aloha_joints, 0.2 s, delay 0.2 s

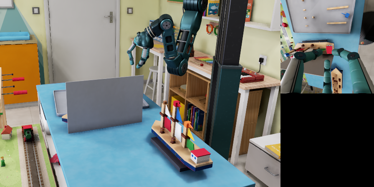R joints -52 16 144 -49 -113 -155, 362 196 263, 26 4 -96, -95 18 -25, 31, tips 0 -24 152, 21 12 152, -21 12 152. Torso joints 720. Base. Camera 289 1635 624, 3 -94 -34, -100 -5 3
[-0.914, 0.273, 2.506, -0.854, -1.965, -2.708, 0.21, 0.000, -0.024, 0.152, 0.021, 0.012, 0.152, -0.021, 0.012, 0.152, 0.720, 0.000, 0.000, 0.000]

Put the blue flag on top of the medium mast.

[-0.686, 0.129, 2.473, -0.809, -1.966, -2.524, 0.21, 0.000, -0.023, 0.152, 0.021, 0.012, 0.152, -0.021, 0.012, 0.152, 0.720, 0.000, 0.000, 0.000]
